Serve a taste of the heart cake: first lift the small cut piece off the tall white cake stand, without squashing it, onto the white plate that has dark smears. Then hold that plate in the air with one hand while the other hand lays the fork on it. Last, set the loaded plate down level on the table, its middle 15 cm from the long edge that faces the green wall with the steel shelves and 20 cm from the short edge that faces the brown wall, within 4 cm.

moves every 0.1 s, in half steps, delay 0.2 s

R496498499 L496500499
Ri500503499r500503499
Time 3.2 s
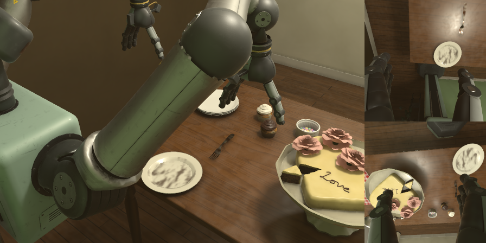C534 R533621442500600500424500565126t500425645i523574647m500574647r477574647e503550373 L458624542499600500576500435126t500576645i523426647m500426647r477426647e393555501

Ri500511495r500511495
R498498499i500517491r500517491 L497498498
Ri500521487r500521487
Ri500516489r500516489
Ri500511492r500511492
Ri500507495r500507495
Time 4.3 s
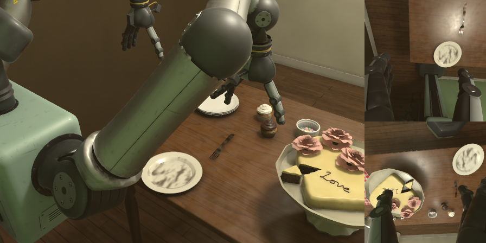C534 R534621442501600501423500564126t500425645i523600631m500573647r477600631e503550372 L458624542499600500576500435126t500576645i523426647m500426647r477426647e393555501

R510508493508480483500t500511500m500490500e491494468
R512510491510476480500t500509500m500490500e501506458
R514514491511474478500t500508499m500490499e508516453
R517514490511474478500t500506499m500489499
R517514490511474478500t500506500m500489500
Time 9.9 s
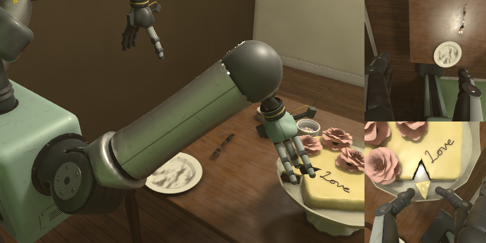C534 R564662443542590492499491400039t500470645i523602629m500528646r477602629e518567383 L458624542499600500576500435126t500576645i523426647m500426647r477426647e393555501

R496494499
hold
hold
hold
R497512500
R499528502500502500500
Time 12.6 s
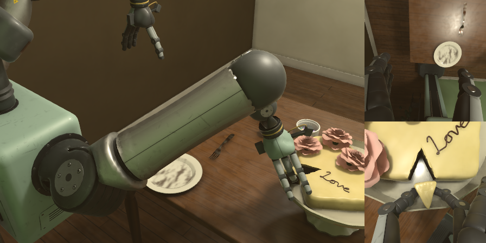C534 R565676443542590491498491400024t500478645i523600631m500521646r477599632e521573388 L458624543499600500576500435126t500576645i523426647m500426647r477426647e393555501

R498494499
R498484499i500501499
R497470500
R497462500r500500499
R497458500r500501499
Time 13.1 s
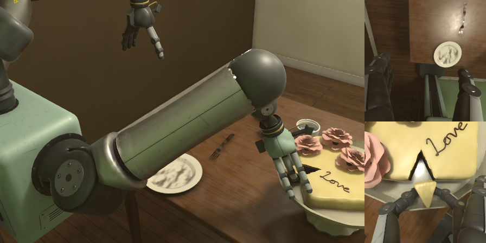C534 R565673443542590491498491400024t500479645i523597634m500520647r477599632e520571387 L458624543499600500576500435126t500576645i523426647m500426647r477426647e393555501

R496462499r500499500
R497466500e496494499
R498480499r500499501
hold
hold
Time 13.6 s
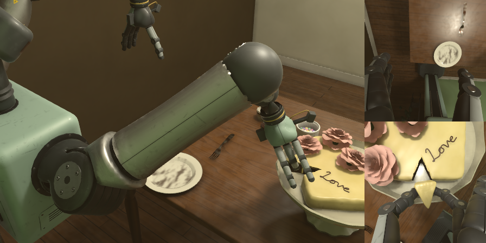C534 R565665443542590491498491400023t500479645i523598633m500520647r477598632e519568385 L458624543499600500576500435126t500576645i523426647m500426647r477426647e393555501

hold
hold
hold
R496498499
hold
hold
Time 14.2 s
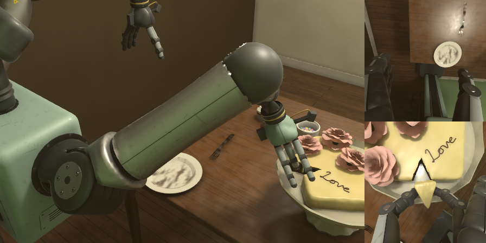C534 R565665443542590491498491400023t500479645i523598633m500520647r477599633e519568385 L458624543499600500576500435126t500576645i523426647m500426647r477426647e393555501

R489498504500494500500
R481498508500486500500
R474496511500478500500
R469494514500472500500e505506484
R464494518500470500500e511516478
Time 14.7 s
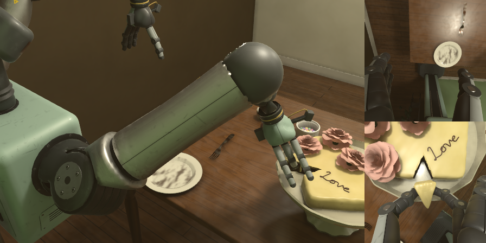C534 R561665445543590495508491401023t500479645i523598633m500520647r477599633e518567383 L458624543499600500576500435126t500576645i523426647m500426647r477426647e393555501

R462496517500468500500e509510482
R461494518500466500500e502500484
R460494520500464500500
R460494520500464500500
R463494519502466501500
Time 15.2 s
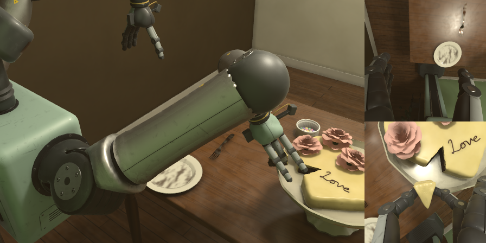C534 R553664450542590507535491407023t500479645i523598633m500520647r477599633e519569377 L458624542499600500576501435126t500576645i523426647m500426647r477426647e394555501

R461494518502464501500
R460494520500464500500
R460494520500464500500
R463496519502464501500
R463496519502466501500e506510489
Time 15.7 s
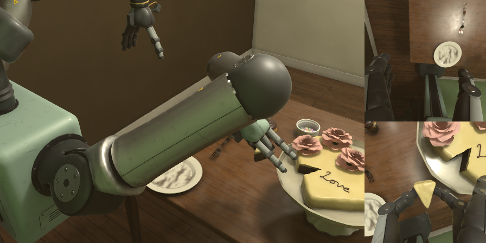C534 R542663456538590521565491424023t500479645i523598633m500520647r477599633e519568373 L458624542499600500576500435126t500576645i523426647m500426647r477426647e394555501

R461494518500466500500e505508494
R461496518500464500500
R462494521502464501500
R463494519500466500500
R463494519500464500500
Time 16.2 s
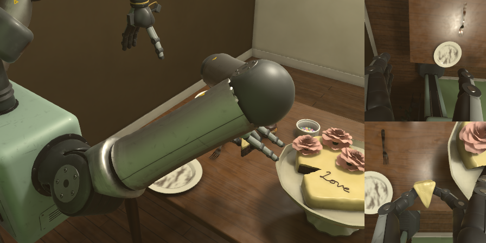C534 R532663461528590532586491450023t500479645i523598633m500520647r477599633e520569369 L458624543499600500576500435126t500576645i523426647m500426647r477426647e394555501

R462496521502464501500
R463496519502466501500
R461496518500466500500
R462494521500464500500e504506511
R460494523500464500500
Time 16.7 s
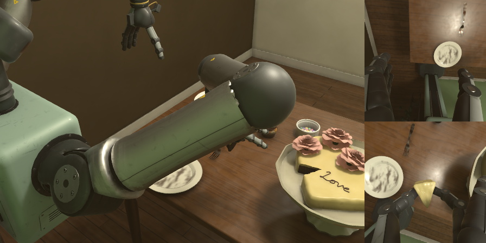C534 R522662467516590540598491481023t500479645i523598633m500520647r477599633e520569369 L458624542499600500576500435126t500576645i523426647m500426647r477426647e394555501

R458494523502464501500
R448492529500466500500
R435488536500468500500
R422482544500476500500e487484553
R414478548500484500500e486484562
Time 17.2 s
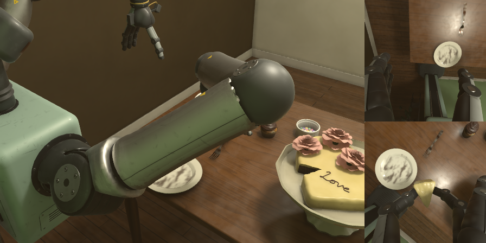C534 R510660475502590543598491515023t500479645i523598633m500520647r477599633e519568375 L458624542499600500576501435126t500576645i523426647m500426647r477426647e394555501

R417478547e490494563
R424480541e490500560
R441484531502500501500e494506548
R463486519e506518532
R481492508e510520520
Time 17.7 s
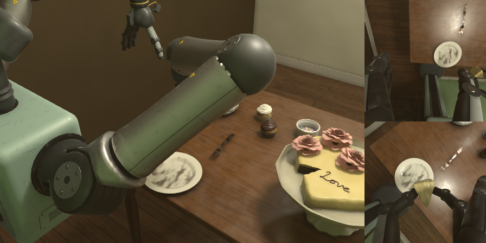C534 R488655487497590543596491525023t500479645i523598633m500520647r477599633e516566390 L458624543499600500576500435126t500576645i523426647m500426647r477426647e394555501

Re504510508
hold
hold
L497498498
hold
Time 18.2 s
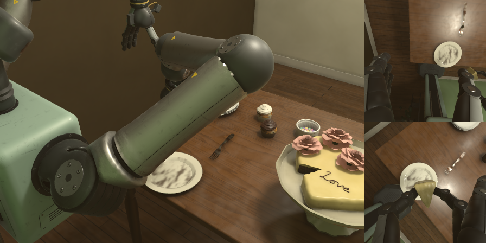C534 R485654489497590543596491525023t500479645i523598633m500520647r477599633e517568392 L458624543499600500576500435126t500576645i523426647m500426647r477426647e393555501

R498500499
hold
R498500499
hold
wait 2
R498500499 L497502498
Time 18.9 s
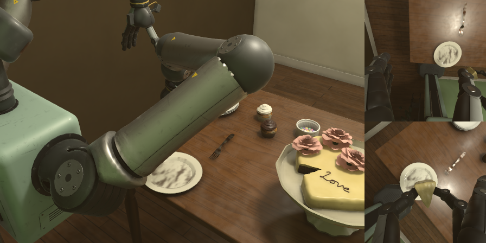C534 R485654489497590543596491525023t500479645i523598633m500520647r477599633e517568392 L458624543499600500576500435126t500576645i523426647m500426647r477426647e394555501

R498508499e501514506 L497510498e506514499
R498520499e501526506 L497520498e507526498
R498530499e499534504 L498530499e507536498
R498538499e501540506 L498538499e504542501
R497546498e501544508 L497548498e502546507
R497546498e501544508 L496548499e502546507
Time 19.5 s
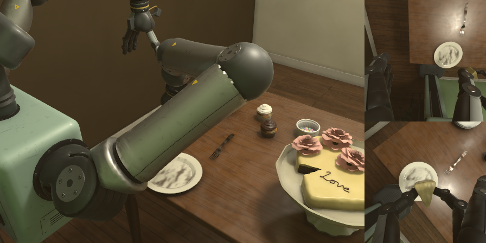C534 R485660489497590543596491525023t500479645i523598633m500520647r477599633e517575393 L458629543499600500576500435126t500576645i523426647m500426647r477426647e393562501

R498540499e501542506 L496540499e503544502
R498538499e499542504 L497538498e506544499
R498538499e499542504 L498538496e506544499
R498534499e499540504 L498536496e507542498
R498534499e499540504 L498536499e508542496
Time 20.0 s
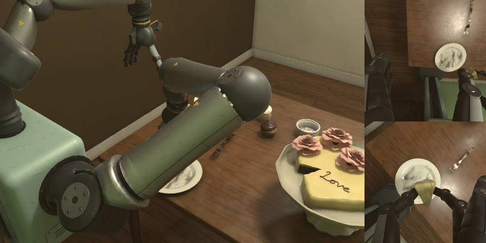C534 R485674489497590543596491525023t500479645i523598633m500520647r477599633e517586393 L458643543499600500576500435126t500576645i523426647m500426647r477426647e393573502

R498536499e499540504 L498538499e508542499
R498536499e499540504 L497536498e506542499
R498538499e499542504 L497538498e504544501
R498536499e499542504 L497536498e506544499
R498536499e499542504 L498538499e507544498
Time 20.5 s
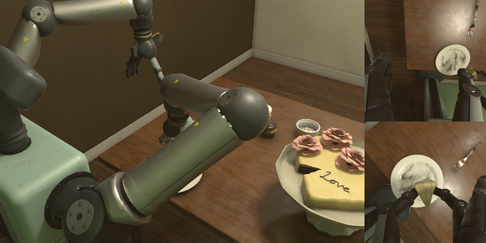C534 R485683489497590543596491525023t500479645i523598633m500520647r477599633e517597393 L458652542499600500576500435126t500576645i523426647m500426647r477426647e393584502

R498536499e499542504 L498538499e507544498
R498538499e499542504 L497540498e506544499
R498538499e499542504 L497538498e504544501
R498538499e501542506 L498538499e506544502
R498536499e499540504 L498536499e508542499
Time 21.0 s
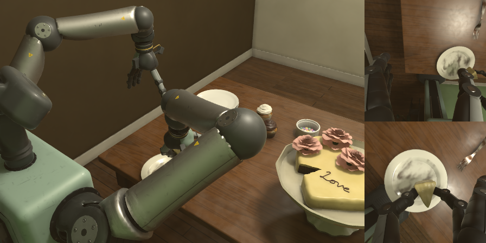C534 R485694489497590543596491525023t500479645i523598633m500520647r477599633e517608393 L458664542499600500576500435126t500576645i523426647m500426647r477426647e393595502

R498534499e500540503 L498536499e507542498
R498528499e499538502 L497530498e506540495
R498520499e497532500 L497520498e510534490
R498510499e499518502 L497510498e510520493
Re499508504
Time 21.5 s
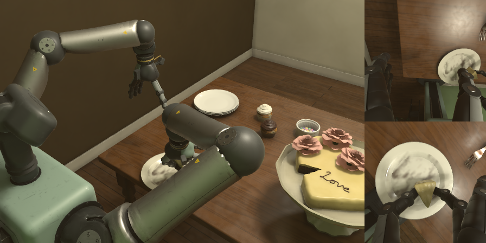C534 R485704489497590543596491525023t500479645i523598633m500520647r477599633e517617392 L458673542499600500576500435126t500576645i523426647m500426647r477426647e393605501

L497500500
L497500500
hold
hold
R498508499
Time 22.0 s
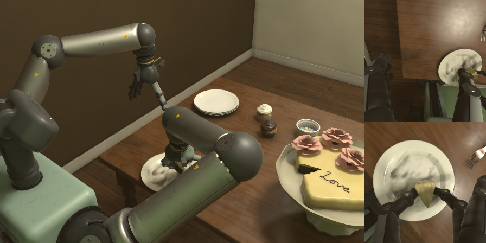C534 R485704489497590543596491525023t500479645i523598633m500520647r477599633e517618392 L458674543499600500576500435126t500576645i523426647m500426647r477426647e394605500

R500520500498500499500
R503528500e509520514
R504530501e513524512
R503526500e510520510
R498520499
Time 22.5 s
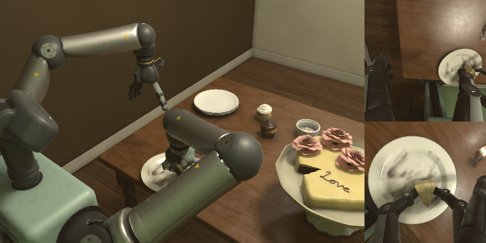C534 R486709489497591542596491525023t500479645i523598633m500520647r477599633e518621395 L458674543499600500576500435126t500576645i523426647m500426647r477426647e394605500

R497512498
hold
Rt500501500
hold
hold
Rt500499500i500503497m500500499r500501499
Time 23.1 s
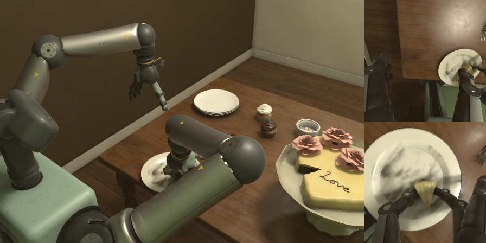C534 R486713489497590542596491525023t500479645i523598633m500520647r477599633e519623395 L458674542499600500576500435126t500576645i523426647m500426647r477426647e394605500

Rt500496500i500504496m500504500r500502498
Rt500492500m500507500r500504497
Rt500492500m500508500
hold
Rm500503500
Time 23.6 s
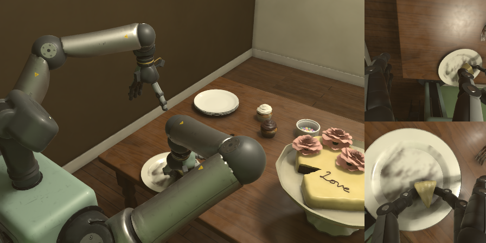C534 R486713489497590542596491525034t500474645i523598633m500525646r477602630e519623395 L458674543499600500576500435126t500576645i523426647m500426647r477426647e394605500

hold
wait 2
R498482499
R497466500
R497448500
R498440499e491480486
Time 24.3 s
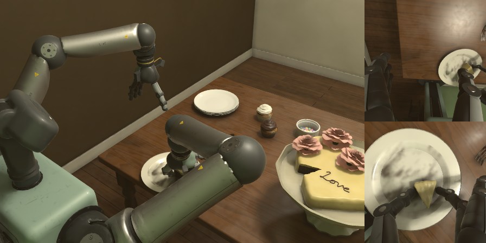C534 R486711489497590543596491525040t500470645i523598633m500528646r477603629e518621394 L458674543499600500576500435126t500576645i523426647m500426647r477426647e394605500

R498448499e493486490
R500462500
R500480500
hold
hold
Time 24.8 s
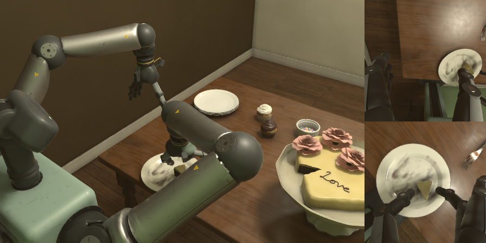C534 R486698489497590543596491525040t500470645i523598633m500528646r477603629e516617391 L458674542499600500576500435126t500576645i523426647m500426647r477426647e394605500

Rt500506501i500503498m500506501
Rt500508500i500498502m500507501r500494505
Rt500513496i500495504m500507501
Rt500512496i500494505m500507501r500494505
Rt500512495i500494505m500506500r500494505
Rt500512495i500494505m500505500r500494505
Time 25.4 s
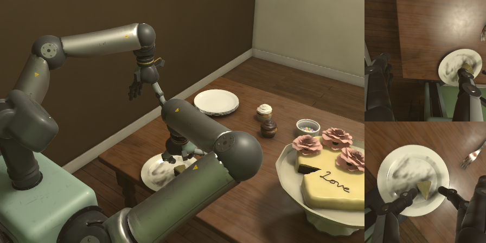C534 R486698489497590543596491525037t500479643i523596635m500535647r477598633e516617391 L458674542499600500576500435126t500576645i523426647m500426647r477426647e394605500

Rt500511494i500494504m500505499r500494505
Rt500511494i500495503m500505500r500494504
Rt500511493i500499501m500505499r500495503
Rt500510493i500503498m500504499r500499501
Rt500510492i500503498r500503498
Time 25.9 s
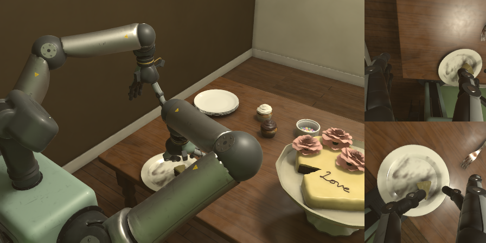C534 R486698489497590543596491525030t500495636i523585643m500543647r477588641e516617391 L458674542499600500576500435126t500576645i523426647m500426647r477426647e394605500

Rt500509493i500503498r500503498
Rt500508494 Lt500500498i500500499m500500499r500493497
Rt500507495r500503498 Lt500500499i500506502m500506502r500485493
Rt500506495r500503498 Lt500485506i500515505m500515505r500486493
Rt500506494 Lt500481506i500515504m500515504r500486491
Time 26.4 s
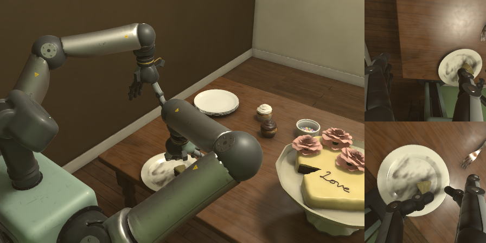C534 R486698489497590543596491525020t500508626i523586642m500546646r477585643e516617391 L458674543499600500576500435126t500575644i523427646m500427646r477423645e394605500

Rt500507492 Li500516504m500516504r500487491
Rt500507492 Lt500490502i500516502m500516502r500487490
Rt500506493 Lt500493501i500515502m500515502r500490492
Rt500506493 Lt500493501i500512501m500512501r500494495
Rt500506493 Lt500493500i500509500m500509500
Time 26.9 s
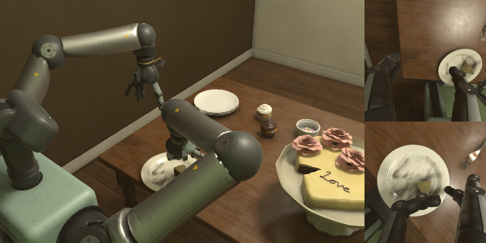C534 R486698489497590543596491525010t500518615i523586642m500546646r477586642e516617391 L458674542499600500576500435091t500558650i523449652m500449652r477401632e394605500

Rt500506493 Lt500493500i500506499m500506499
Rt500504494 Lt500493500i500505499m500505499
Lt500492499i500505499m500505499
Rt500501496 Lt500491499i500505499m500505499
Rt500501497 Lt500491498i500505499m500505499
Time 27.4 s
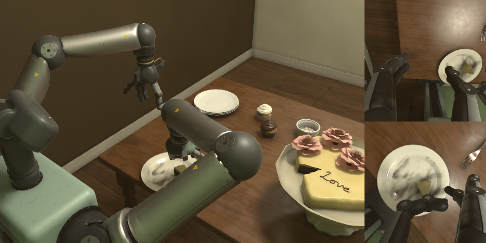C534 R486698489497590543596491525003t500525607i523586642m500546646r477586642e516617391 L458674542499600500576500435070t500549651i523461652m500461652r477397628e394605500

Rt500501497 Lt500491497i500504498m500504498
Rt500501497 L497498498t500491497i500504498m500504498
L495498496t500491497i500504498m500504498
Lt500493497i500504498m500504498
Li500504498m500504498
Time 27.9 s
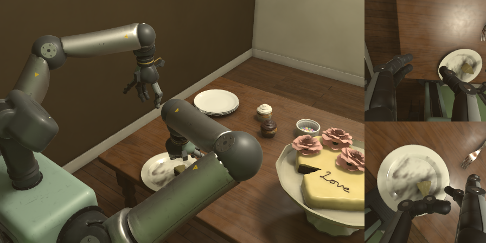C534 R486698489497590543596491525002t500526603i523586642m500546646r477586642e516617391 L458674542499600500576500435049t500535647i523469649m500469649r477397628e393605500

Li500503498m500503498
Li500502499m500502499
R497496498500502503500t500500501i500501500r500501499 L497504498501502498500
R499494494500506507500 L496508492505506494500
R501494488500512510500i500499500r500502499 L496514485510510487500
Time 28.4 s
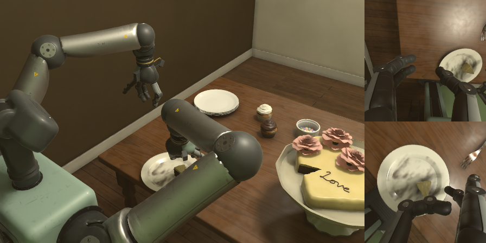C534 R486698489497590543597492525002t500526602i523586642m500546646r477585642e516617391 L457674542500600500576500434039t500530645i523473647m500473647r477397628e392605501

R502492484501520516500t500500501i500496502 L497520478513514482500
R499490482500524520500i500493503 L498524473516518479500
R503490480500526523500i500493504r500501499 L499528472518520476500
R504490478500528523500i500493503 L497530470518520476500
R502490477500528523500i500494502e520526467 L497530470518520476500
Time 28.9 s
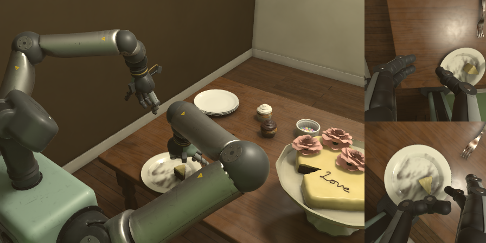C534 R487696485490589544600508506002t500526603i523580645m500546646r477586642e520620384 L458681537516598512565498424038t500529645i523474647m500474647r477397628e371606512

R501490478499528524500i500497501r500504498 L497530470518522476500
R504490478499528524500i500496501 L499532469518522476500
R504490478500526523500i500496501 L499534472516520475500
R501490478500526523500r500503498 L499532472516520475500e456526519
R501490478499528524500i500496501 L497532470518522476500
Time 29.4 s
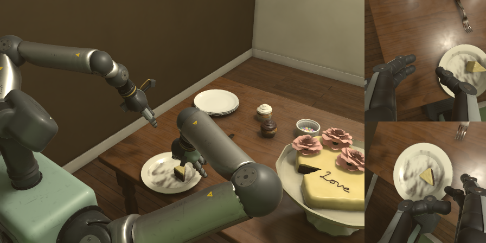C534 R488694479483586548593530480002t500526603i523573647m500546646r477585643e524626373 L458690529541588522549499413038t500529645i523474647m500474647r477397628e355612519

R502490477501528526500i500496501 L497534470518522476500
R504490478502528524500i500496501 L498534473518520476500
R504490478500528523500i500496500 L498534473517520478500
R501490478500528523500i500496500 L497538478514516481500
R501490478500526523500i500496500 L498544486510510487500
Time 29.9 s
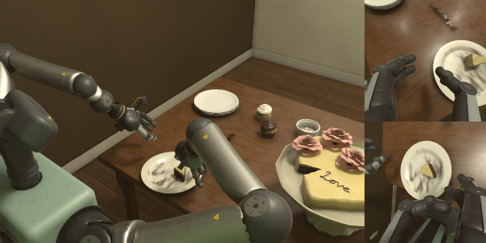C534 R489691473476580555573552455002t500526603i523566649m500546646r477583644e526632362 L459700520566571526529507405038t500529645i523474647m500474647r477397628e345622524

R502490477500526523500i500495500 L499546492505506494500
R502492477499526524500i500495500e502532464 L500542497
R501492478499528524500i500495500 L498528499
R501494478500528523500i500495500 L498510499
R500504483502526521500i500495500e495520466
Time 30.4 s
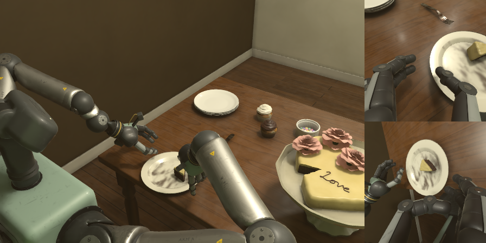C534 R490689468474575560548564441002t500526603i523559649m500546646r477583644e526640351 L459710519570567525526509404038t500529645i523474647m500474647r477397628e345630529

R497526490500524520500i500495500e498516476
R495544504499516514500i500495499e502510497
R492556514500508507500t500500501i500496499e505500516
R490556517t500500501i500496499e508494523
R492546514t500500502i500495499e505490524
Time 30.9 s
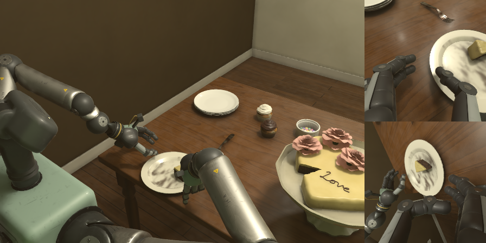C534 R489698467474571565526570434001t500527604i523551648m500546646r477583644e526643347 L459710519570567525526509404038t500529645i523474647m500474647r477397628e345630529

R494530508e502490517
R496510502e501496508
Rr500506496e502502504 L498500499
R498506499
Rt500500501r500506496
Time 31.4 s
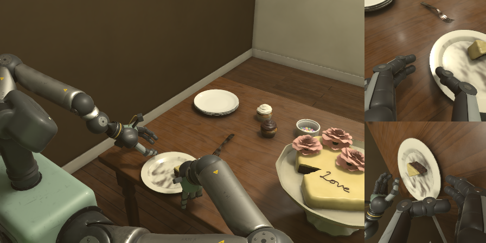C534 R488704469474572564527569433001t500527606i523547647m500546646r477583644e527641351 L459710519570567525526509404038t500529645i523474647m500474647r477397628e345630529

Rt500501503
Rt500500504
L500496500
Rt500500502
L500498500
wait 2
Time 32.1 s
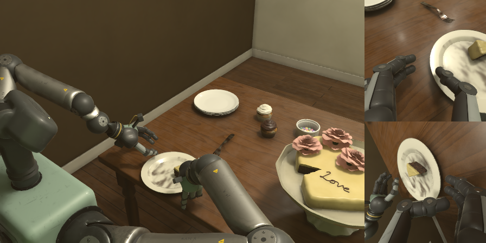C534 R488704470474572564527569433001t500527611i523547647m500546646r477583644e527641351 L459710519570567525526509404038t500529645i523474647m500474647r477397628e345630529

hold
L496502495
L493504492
L492504491
L494504495
L497506498
L498508499
